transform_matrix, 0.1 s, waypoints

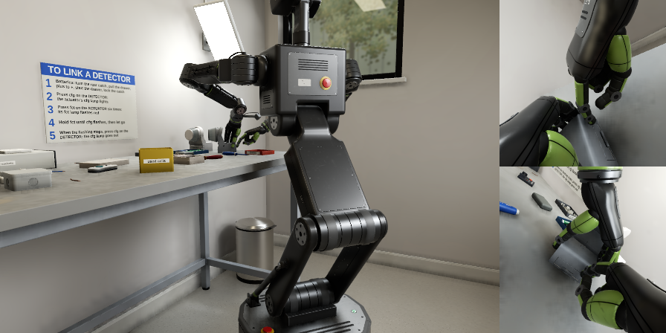R 572 17 864, 7 28 -96, 26 92 29, 0, tips 33 78 94, 30 108 122, 6 40 64, -10 37 59, -22 37 54. L 555 107 886, 7 22 -97, -96 27 -1, 76, tips 14 -1 126, 20 -92 126, 4 -92 125, -13 -92 122, -27 -92 108. Base. Camera -1169 640 988, 93 -34 -12, -34 -94 -1
right matrix: -0.963 0.259 0.075 0.572 0.270 0.922 0.278 0.017 0.003 0.288 -0.958 0.864; gripper: 0.000; thumb: 0.033 0.078 0.094; index: 0.030 0.108 0.122; middle: 0.006 0.040 0.064; ring: -0.010 0.037 0.059; little: -0.022 0.037 0.054
left matrix: -0.265 -0.962 0.073 0.555 -0.937 0.274 0.218 0.107 -0.230 -0.010 -0.973 0.886; gripper: 0.076; thumb: 0.014 -0.001 0.126; index: 0.020 -0.092 0.126; middle: 0.004 -0.092 0.125; ring: -0.013 -0.092 0.122; little: -0.027 -0.092 0.108
base: 0.000 0.000 0.000

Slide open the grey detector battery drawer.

right matrix: -0.961 0.266 0.078 0.571 0.278 0.919 0.280 0.011 0.003 0.291 -0.957 0.865; index: 0.028 0.115 0.119; little: -0.022 0.037 0.055
left matrix: -0.282 -0.958 0.051 0.552 -0.933 0.287 0.216 0.107 -0.221 0.013 -0.975 0.880; gripper: 0.060; thumb: 0.013 -0.038 0.124; index: 0.021 -0.072 0.126; middle: 0.004 -0.078 0.124; ring: -0.012 -0.083 0.122
